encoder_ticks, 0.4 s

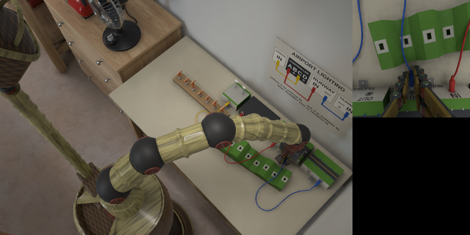R joints 23 42 29 63 0 46 -26, 684 -276 43, 0 -1 -100, -5 100 -1, 10. Torso joints 245. Base. Camera 59 -480 1571, 23 40 -89, 78 -62 -8
2308,2523,2373,2767,2045,2570,1756,10,245,0,0,2048

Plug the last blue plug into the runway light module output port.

2305,2535,2367,2753,2048,2573,1749,0,245,0,0,2048
